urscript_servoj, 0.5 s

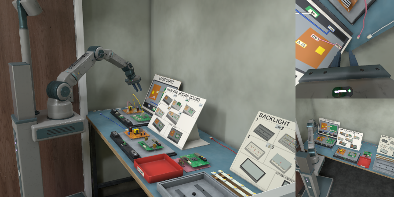R joints -22 52 1 64 -21 40 -2, 772 235 983, 48 -5 -88, -52 79 -33, 25. Torso joints 547. Base. Camera -392 -1655 1431, 54 81 -23, 83 -55 0
servoj([-0.3797, 0.9086, 0.0109, 1.1222, -0.3698, 0.6918, -0.0302])
rq_move(197)
set_torso([0.547])
set_base([0.000, 0.000, 0.0000])

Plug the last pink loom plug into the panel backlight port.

servoj([-0.4755, 1.0222, -0.1567, 1.3349, -0.2434, 0.0009, 0.3911])
set_base([0.000, 0.000, 0.0002])
